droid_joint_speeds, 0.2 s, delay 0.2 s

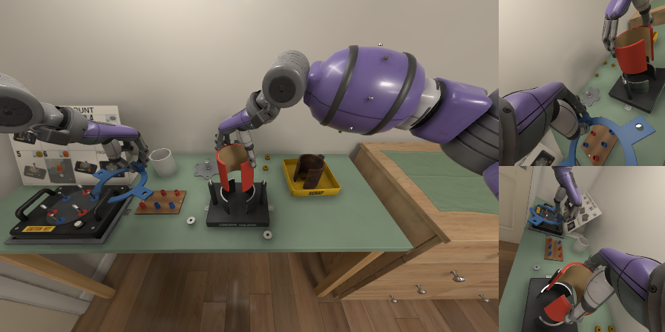R joints 121 30 -86 101 84 -60 16, 517 34 1033, 0 -1 -100, 54 84 0, 89, tips 16 -4 125, 21 101 125, 4 99 126, -13 92 122. L joints 131 78 -98 116 86 -58 15, 493 287 1023, 0 0 -100, -91 42 0, 8, tips 15 -35 124, 24 -57 125, 5 -58 126, -10 -43 55. Torso joints 417. Base. Head 0 42. Camera 175 0 1305, 74 0 -67, 0 -100 0

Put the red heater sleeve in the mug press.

[-0.03, 0.02, -0.01, 0.02, -0.04, 0.03, -0.03, 0.22, 0.000, 0.000, 0.000, 0.000, 0.000, 0.000, 0.000, 0.000, 0.000, 0.000, 0.000, 0.000, 0.00, 0.00, 0.00, 0.00, 0.00, 0.00, 0.01, 1.00, 0.000, 0.000, 0.000, 0.000, 0.000, 0.000, 0.000, 0.000, 0.000, 0.000, 0.000, 0.000, 0.000, 0.000, 0.000, 0.00, 0.00, 0.00]
